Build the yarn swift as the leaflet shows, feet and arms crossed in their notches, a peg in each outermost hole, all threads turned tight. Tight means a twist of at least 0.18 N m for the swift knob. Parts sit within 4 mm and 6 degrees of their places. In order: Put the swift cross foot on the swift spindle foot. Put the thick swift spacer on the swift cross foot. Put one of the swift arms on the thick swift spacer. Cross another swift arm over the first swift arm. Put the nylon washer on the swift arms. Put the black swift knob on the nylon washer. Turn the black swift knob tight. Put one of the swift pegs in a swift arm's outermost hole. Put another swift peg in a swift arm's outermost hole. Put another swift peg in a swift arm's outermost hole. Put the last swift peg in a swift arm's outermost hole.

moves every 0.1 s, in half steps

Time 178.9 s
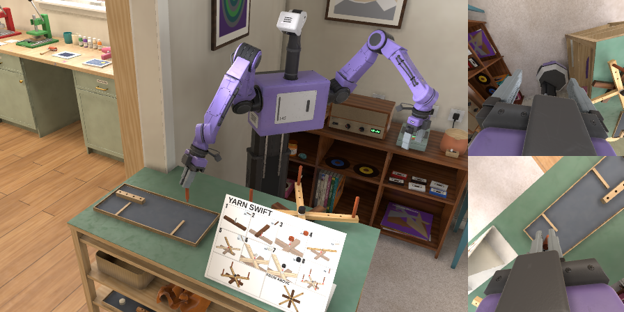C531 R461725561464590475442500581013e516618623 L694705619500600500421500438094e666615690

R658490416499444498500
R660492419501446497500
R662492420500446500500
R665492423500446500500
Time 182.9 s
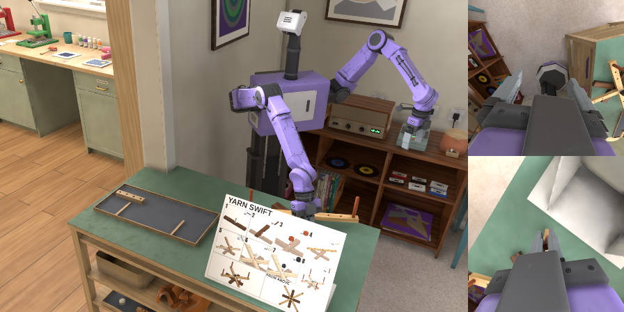C531 R572746516514590459405501469013e537648602 L694705619500600500421500438094e666615690

R498510501
R498506501
hold
hold
hold
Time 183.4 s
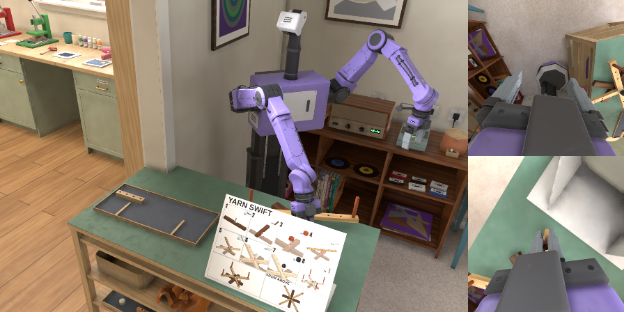C531 R572746516514590459405501469013e537648602 L694705619500600500421500438094e666615690

hold
R500502500501500502537
hold
hold
hold
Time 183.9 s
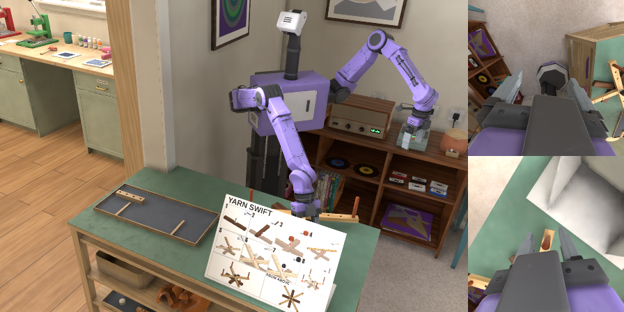C531 R572747516514590459405500469050e537649602 L694705619500600500421500438094e666615690

R500488500
R500466500498500501500
R500434500
R500402500
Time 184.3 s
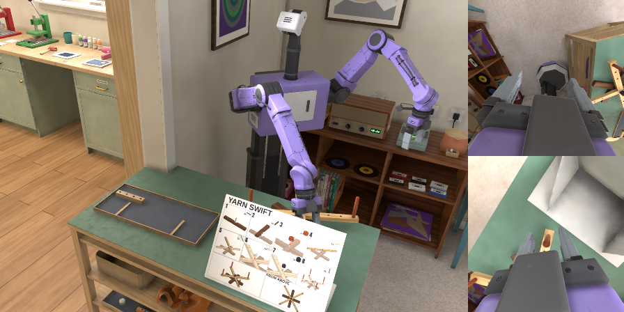C531 R572741516513590458405500469050e537646603 L694705619500600500421500438094e666615690

R501380502
R502366503
R509370518
R523382540
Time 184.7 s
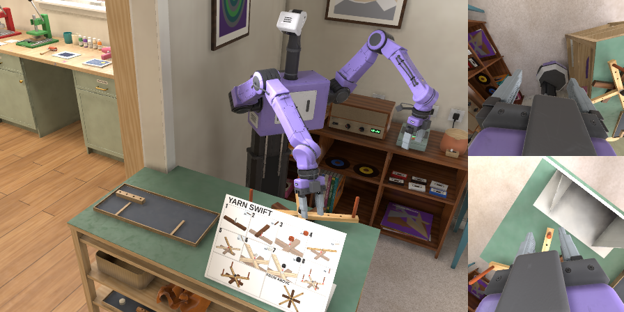C531 R572723517513590458405500469050e534636608 L694705619500600500421500438094e666615690

R540410570
R553440594
R558466605
R556482602
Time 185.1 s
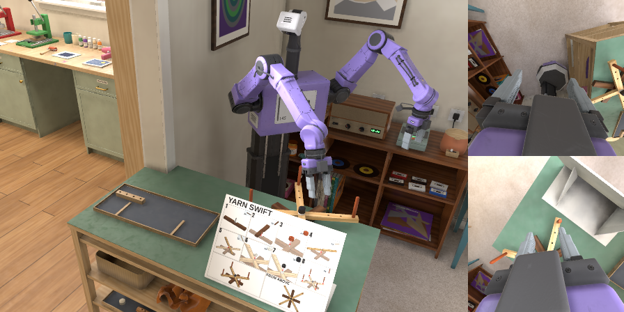C531 R580710531513590458405500469050e537625620 L695705619500600500421500438094e666615690

R547492584
R536496565
R524500542
R512500523
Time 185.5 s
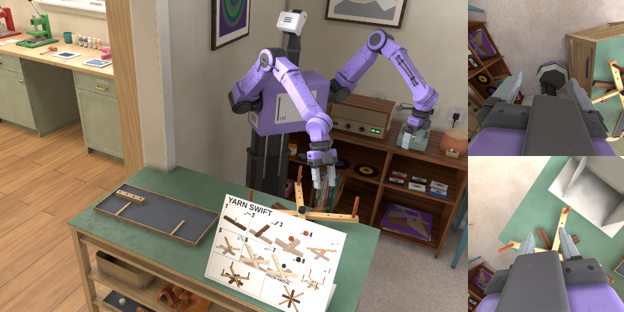C531 R586709542513590458405499469050e541621629 L694705619500600500421500438094e666615690

hold
hold
hold
hold
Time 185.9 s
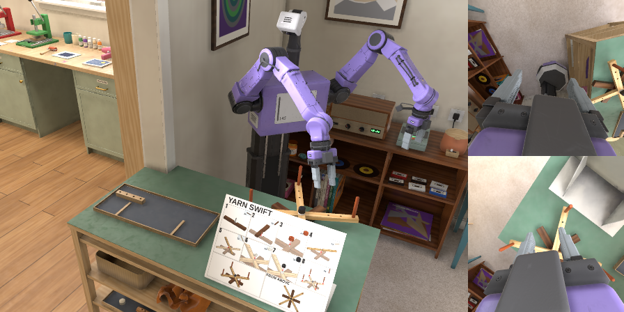C531 R586709542513590458405500469050e541620629 L694705619500600500421500438094e666615690

hold
hold
hold
hold
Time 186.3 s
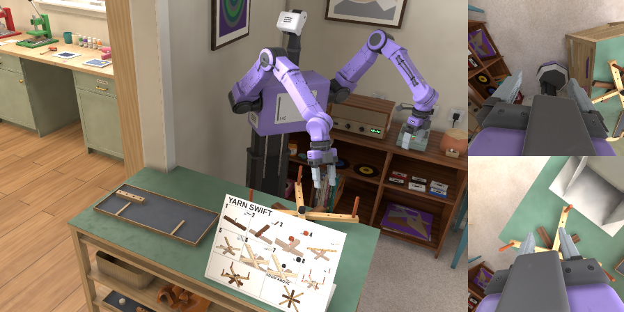C531 R586709542513590458405500469050e541620629 L694705619500600500421500438094e666615690

done
